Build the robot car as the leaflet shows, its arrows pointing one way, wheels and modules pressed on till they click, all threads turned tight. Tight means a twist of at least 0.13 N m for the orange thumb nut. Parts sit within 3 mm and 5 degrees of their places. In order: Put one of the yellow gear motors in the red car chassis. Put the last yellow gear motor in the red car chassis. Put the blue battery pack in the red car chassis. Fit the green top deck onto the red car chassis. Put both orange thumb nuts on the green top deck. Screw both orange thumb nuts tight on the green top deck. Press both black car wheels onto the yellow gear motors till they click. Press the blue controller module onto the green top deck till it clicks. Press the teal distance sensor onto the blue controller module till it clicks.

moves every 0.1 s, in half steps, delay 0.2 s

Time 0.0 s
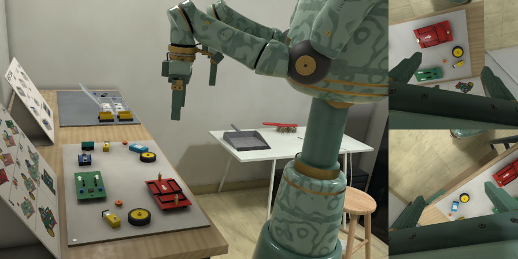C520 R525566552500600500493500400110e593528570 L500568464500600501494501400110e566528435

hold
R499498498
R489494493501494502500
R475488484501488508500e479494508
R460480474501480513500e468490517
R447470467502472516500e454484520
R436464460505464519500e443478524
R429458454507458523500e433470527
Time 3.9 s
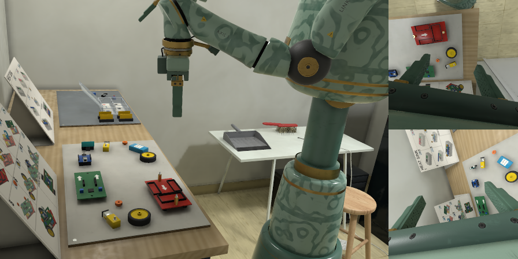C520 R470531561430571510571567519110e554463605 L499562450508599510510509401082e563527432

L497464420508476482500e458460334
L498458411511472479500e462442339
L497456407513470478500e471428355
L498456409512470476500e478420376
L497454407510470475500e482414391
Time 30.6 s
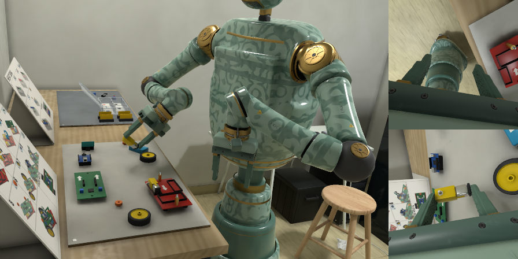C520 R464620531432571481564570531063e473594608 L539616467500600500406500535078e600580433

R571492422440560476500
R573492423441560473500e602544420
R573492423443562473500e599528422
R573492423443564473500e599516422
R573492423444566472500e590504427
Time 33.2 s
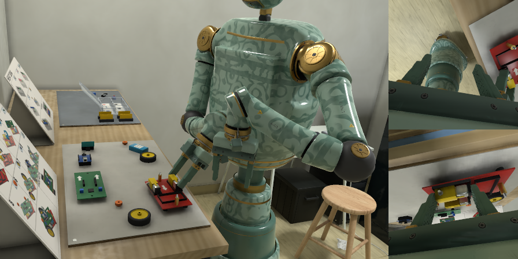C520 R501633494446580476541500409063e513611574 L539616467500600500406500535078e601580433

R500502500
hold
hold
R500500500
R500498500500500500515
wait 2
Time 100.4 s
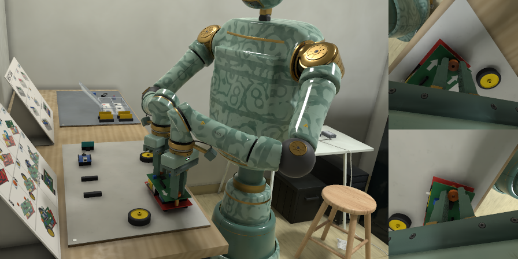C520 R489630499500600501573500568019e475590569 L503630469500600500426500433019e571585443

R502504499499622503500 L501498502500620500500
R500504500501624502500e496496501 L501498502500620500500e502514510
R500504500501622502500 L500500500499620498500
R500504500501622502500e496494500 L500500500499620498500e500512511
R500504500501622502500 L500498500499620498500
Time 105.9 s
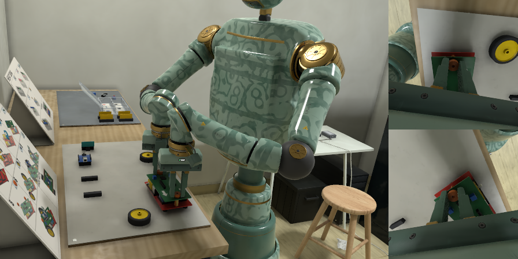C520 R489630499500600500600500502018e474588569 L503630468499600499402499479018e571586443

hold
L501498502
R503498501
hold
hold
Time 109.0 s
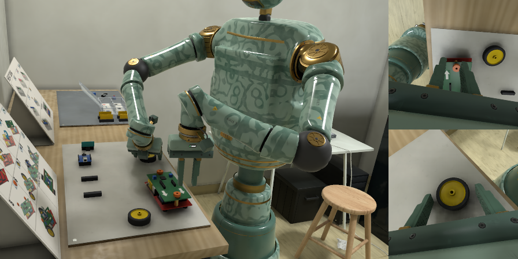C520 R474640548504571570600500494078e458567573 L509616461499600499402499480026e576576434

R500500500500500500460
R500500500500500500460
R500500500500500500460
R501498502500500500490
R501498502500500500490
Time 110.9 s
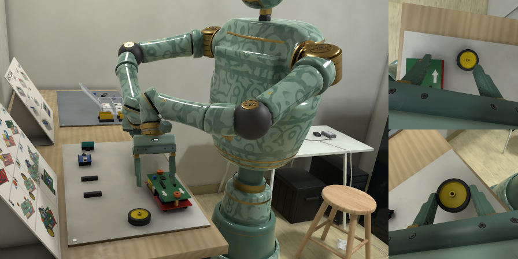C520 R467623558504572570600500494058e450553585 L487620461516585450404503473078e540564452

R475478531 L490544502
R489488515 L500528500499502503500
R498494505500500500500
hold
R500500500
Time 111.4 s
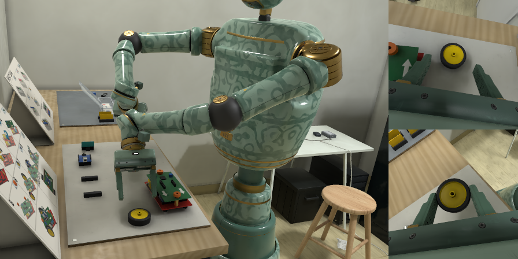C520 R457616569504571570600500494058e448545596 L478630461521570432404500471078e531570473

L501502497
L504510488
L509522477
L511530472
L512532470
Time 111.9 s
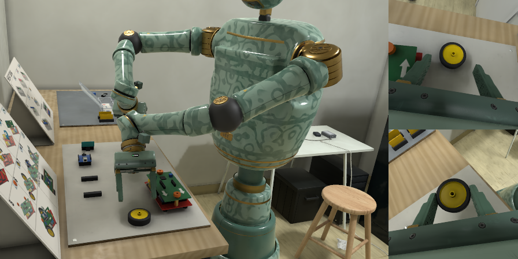C520 R457616569504571570600500494058e448545596 L478632460520571432404500471078e532571472

L509528473
L507522478
L506512487
hold
hold
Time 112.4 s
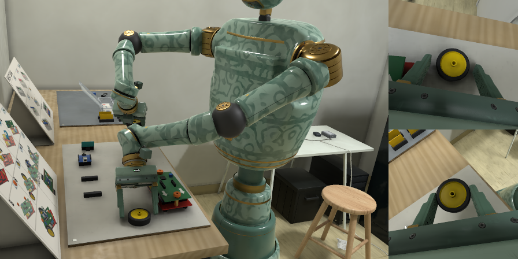C520 R457616569504571570600500494058e448545596 L480639453520571432404500471078e534574470

L500498500500500500460
L500498500500500500460
L500498500500500500460
L501500502500500500490
L501500502500500500490
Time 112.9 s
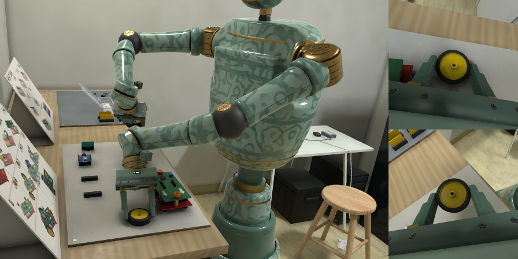C520 R457616569504571570600500494058e448545596 L480640452520571432404500471059e534574470

L501498502500500500490
hold
L502500499
hold
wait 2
R504504488489502506500 L500480500
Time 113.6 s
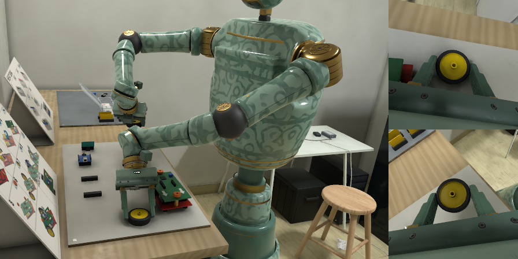C520 R457616569504571570600500494058e448545596 L480640453520571432404500471059e534574470

R508508471475506514500 L500462500503500501500
R512516453460508524500 L500452504521498509500
R514522437446512531500 L499452509539496517500
R517526425434516534500 L498474511558496523500
R518526418425518535500 L496496517571496529500
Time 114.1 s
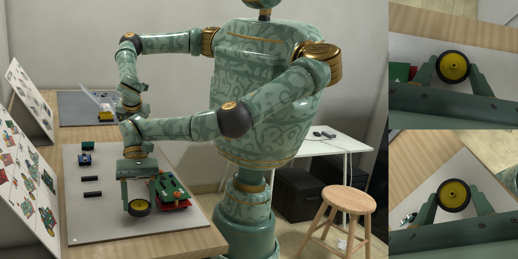C520 R459619560495588548598513486058e449549602 L480631454516581443405498470059e537570459

R519526416422520532500 L493508520576494531500
R519526416421520528500 L493508520578494530500
R517526414419520524500 L492508518579496532500
R519526414419520522500 L494508517579496532500
R519524420424516518500 L494508517577494528500
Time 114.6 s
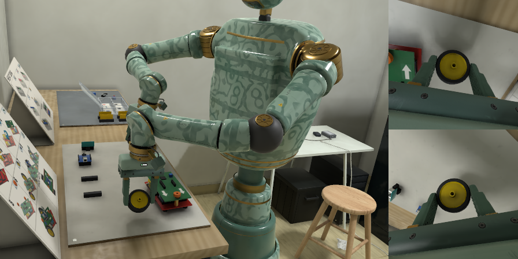C520 R464626537472595484588519455058e454562613 L478631459492599509407496464059e555574444

R517522432432512513500 L494506517574494525500
R512524453452508508500 L495504515562496522500
R509524473470504505500 L497502510545498517500
R505514490 L498502505523498510500
L499500503508498503500
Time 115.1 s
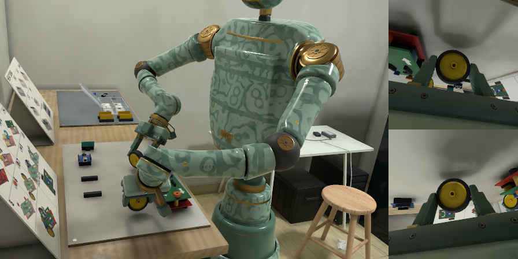C520 R467633522459572444581500441058e462577618 L477633462472573562409500459059e562583445

hold
R501502502
L503502501
R500508500 L503510501
R500516500 L501518502500502500500
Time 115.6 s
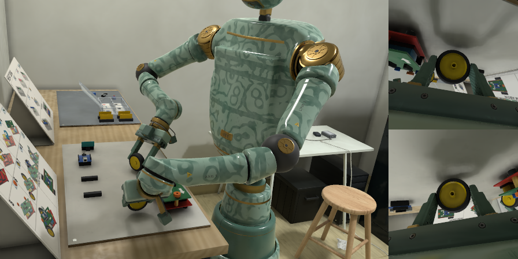C520 R467633521459571443581500441058e462577618 L476633463470571564409500458059e562584446

R500516500 L501518502
R500512500 L500512500
R500514500503500497500
hold
R500514500503500497500
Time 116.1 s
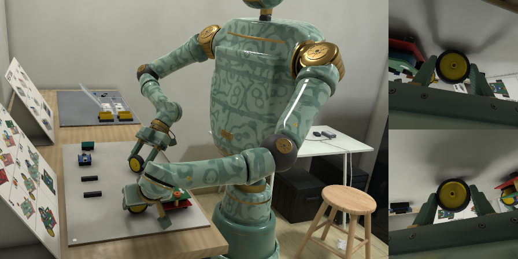C520 R467635521458570442581500441058e463578618 L477635463470570565409499459059e561584447

hold
hold
R500508500503500497513 L500504500499500498513
R500502500506500493500 L500500500497500497500
R500502500521500483500 L498498501479500491500
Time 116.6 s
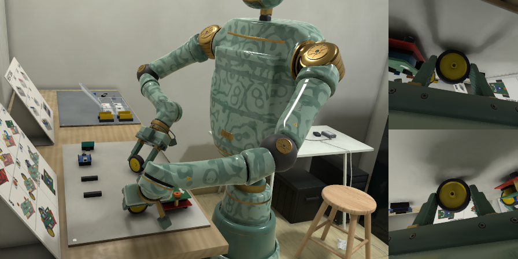C520 R467635521458570442581500441058e463579618 L477636463471570565409500459072e561584447

R499498498537500473500 L500498500459500481500
R500502500552500463500 L500500500443500473500
R501502502560500456500e462452412 L500500500432500468500
R501500502567498451500 L501500502425500466500
R501498502576498446500 L501500502417500463500
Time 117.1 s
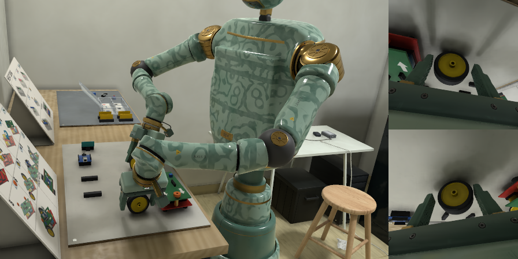C520 R467636521476591467581500441071e458574610 L477636463484591538409501459072e559580445

R503494501571500450500 L500498500423500465500
R503492497555500460500 L498496501436500471500
R502494499537500473460 L500496500458500480460
R502496499517500487460 L503496501481500490460
R502498499503500497460 L503498501495500498460
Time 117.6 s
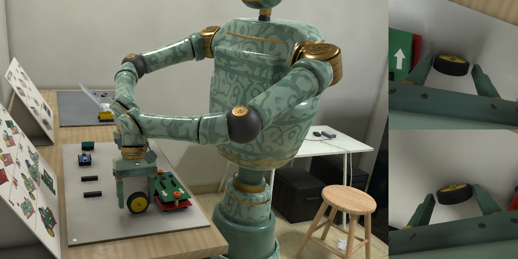C520 R467636521519595526581500442066e455564577 L476636463513595471409500459063e538571459

R503500501500500500490 L503500501500500500490
R501500502500500500490 L501500502500500500490
R500500500500500500490 L500500500500500500490
hold
hold
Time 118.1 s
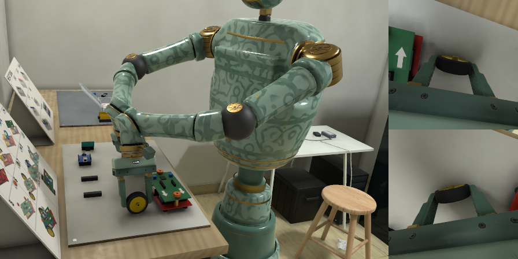C520 R467636521520594528581500442058e455564576 L477636463514594469409500459059e537571460

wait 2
L501478502
L501452502
L500426500
L503408501502504499500
L511402513504514499500
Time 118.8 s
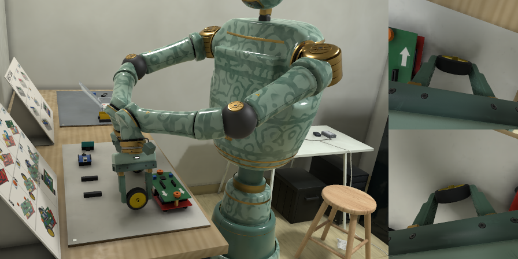C520 R467636521520594528581500442058e455564576 L477629463514594469409500459059e537567457

R503496501 L521410528506530500500
R503478501 L538442550510554498500
R502456499 L553474566512572498500
R500430496500502500500 L563494575510582498500
R502414489500506500500 L563502577509584501500
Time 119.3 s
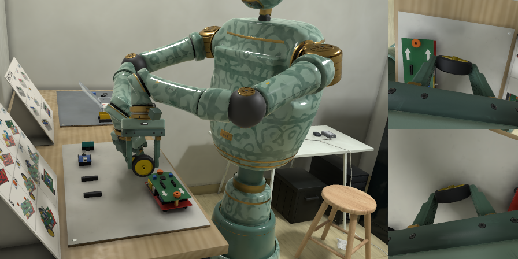C520 R467633521520594528581500442058e454561577 L483609471504596471401501488059e543560447

R507428457500520500500 L561504577505586502500
R511456423501532502500 L561504577501586504500
R514482403501540502500 L561506575496584506500e526548505
R516500396498544501500 L560512573492582507500e527556513
R517516399498542501500 L549538563491568505500e536572523
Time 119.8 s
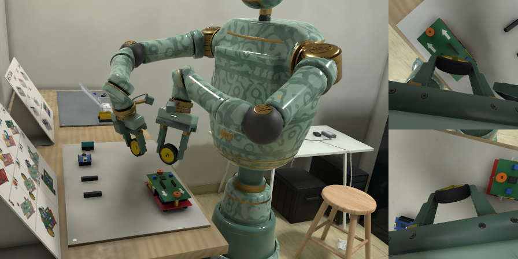C520 R469617512523594525572500431058e454551570 L497609489484597479417498555059e550567443

R516532406498540501500 L538568550491552505500
R512558429498530501500 L523590528495528504500
R507580457498518501500 L510594509499510503500
R501572480 L503576501
R500554494 L501554502
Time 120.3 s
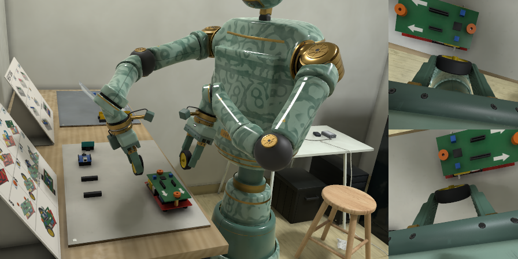C520 R473624488531594515544500410058e467556550 L509623503469594485458501591059e561586450

R500530500 L500528500
L502508499500500500500
L502500499
hold
L498500501
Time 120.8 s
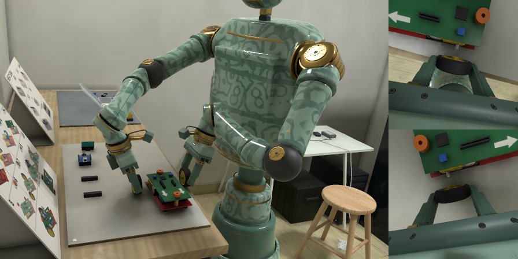C520 R473635485531594514541500409058e474562545 L509635503469594486459500591059e567592451

R508498505502498499500 L495504498
R516498509503498497500 L490508495499498503500
R515500507 L492508495
R510504505 L495508498
R503504503
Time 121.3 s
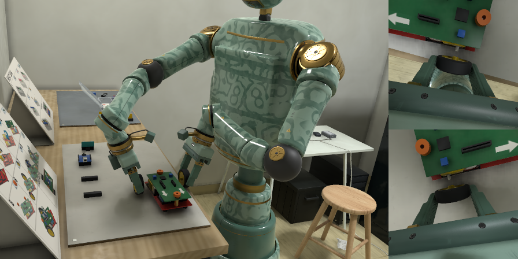C520 R475635486532594515542500409058e473563546 L508636503469594486459500591059e567592452

hold
hold
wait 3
R497500499
hold
hold
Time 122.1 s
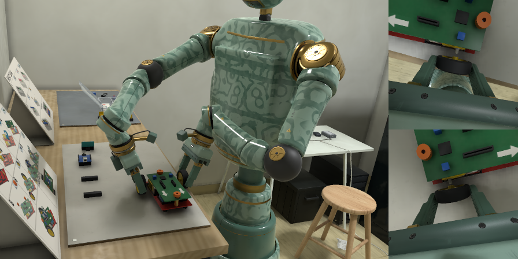C520 R476636487533593515542500409058e473563546 L507636502468594485459500591059e567592452

hold
R503500501 L497502499
R506500504 L495500498
R508500505 L492500495
R510500505 L492500495
R510500503 L492500497
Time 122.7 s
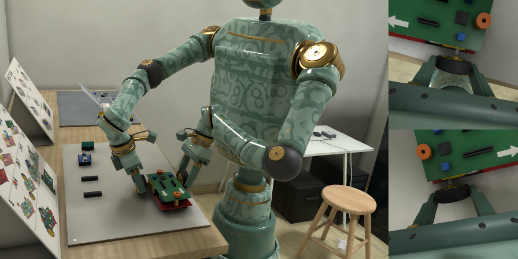C520 R476636487532593515542500409058e472563547 L507636502468594485459500591059e567592452

R508500503 L492500497
L492500497
R501500502499498498500 L495500498500500500500
hold
hold
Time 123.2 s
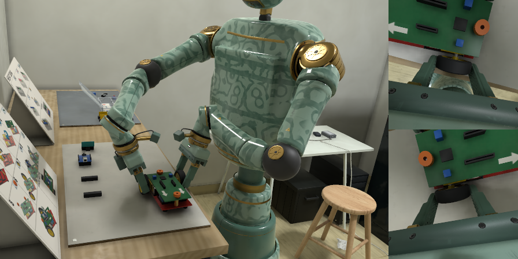C520 R478636487533593515542500409058e471563548 L505636501468594486459500591059e566591451

R505500502 L495500498
R510500505 L492500497
R514502508 L490500495
R516502509 L485500493
R515502507
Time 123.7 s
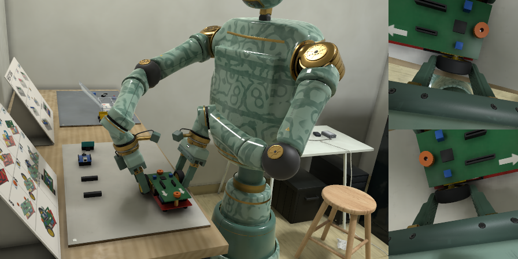C520 R478636488532594515542500409058e470563549 L505636501469594486459500591059e566591451

hold
R517502506504500494500
hold
hold
R520502507 L483500489
R524502508 L481500488
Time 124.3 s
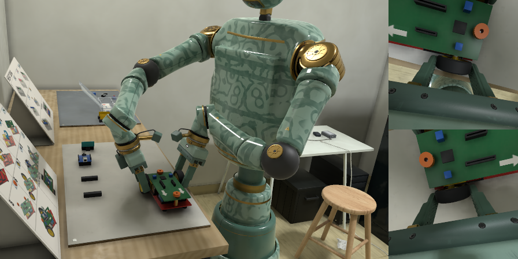C520 R478636488530594514542500409058e469563550 L504636501470594487459500591059e565591451

hold
hold
L481500490
hold
hold
R517504504 L489500493e505508502
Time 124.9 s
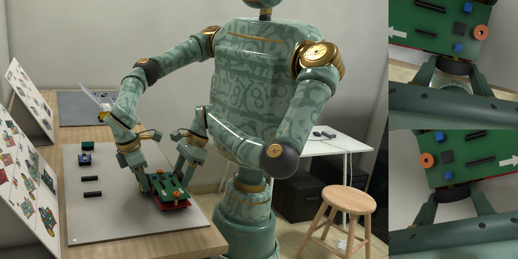C520 R478636488530595513541500409058e469563551 L504636501471595487459500591059e565590451

R509504501 L496500495
R504504499 L504500499
R499502496 L509500501
R497500497 L508500503
hold
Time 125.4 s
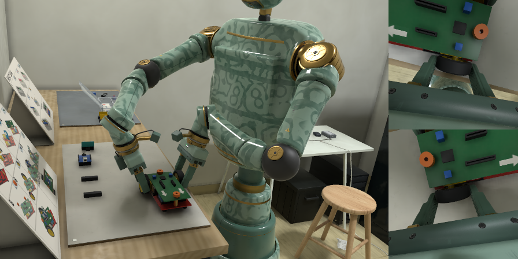C520 R478636488533593515542500409058e470564549 L504636501468594486459500591059e566592452

L505500502
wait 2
R499500498 L503500501
R501502497498500501518 L503500501501500497517
hold
R502500499
hold
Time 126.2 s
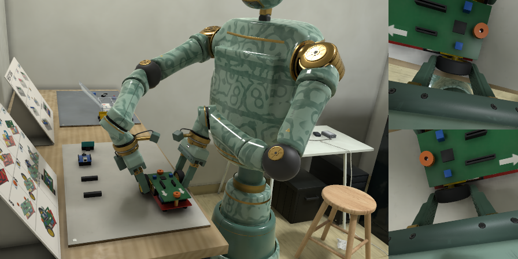C520 R478636488533593516542500409073e471564548 L504636501468594486459500591061e566592452

hold
hold
L500500500
hold
hold
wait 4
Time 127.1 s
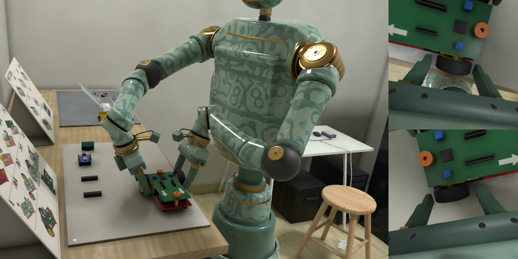C520 R478636488533593515542500409076e471564548 L505637501469594486459500591076e566592452

hold
R496478500 L503480501
R487454499498498501500 L506458500
R468444510493486503500 L511440485
R447448529486470503483 L516436464
R431468550482452503500 L523454436
R420490565478440504500 L527474413
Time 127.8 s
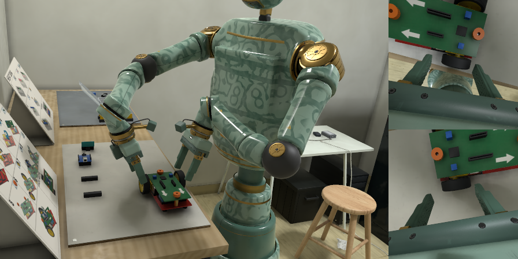C520 R473627489531594514549497413076e467560551 L507627499468594486459500591076e565589449

R416504571477436507500 L531484402e582472445
R416504572478434509500 L531486402
R416502572479432508500 L531488402
R416502572482432509500 L530486403
R417504570485434510500 L530488405
